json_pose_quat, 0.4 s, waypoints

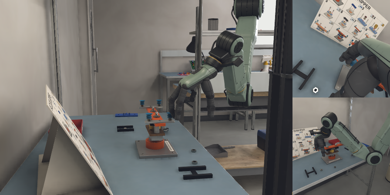R 347 437 175, 0 0 -100, 97 22 0, 99, tips 20 -1 149, 30 114 152, 8 119 149, -13 48 80. Base. Camera 414 1386 389, 9 -98 -17, -100 -9 -1
{"arm": {"position": [0.347, 0.437, 0.175], "rotation": [0.001, 0.623, 0.782, 0.001], "gripper": 0.099, "thumb": [0.020, -0.001, 0.149], "index": [0.030, 0.114, 0.152], "middle": [0.008, 0.119, 0.149], "ring": [-0.013, 0.048, 0.080]}, "base": [0.000, 0.000, 0.000]}

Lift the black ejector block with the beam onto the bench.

{"arm": {"position": [0.392, 0.396, 0.205], "rotation": [0.002, 0.624, 0.782, 0.000], "gripper": 0.074, "thumb": [0.020, 0.012, 0.149], "index": [0.031, 0.103, 0.150], "middle": [0.008, 0.103, 0.150]}, "base": [0.000, 0.000, 0.004]}
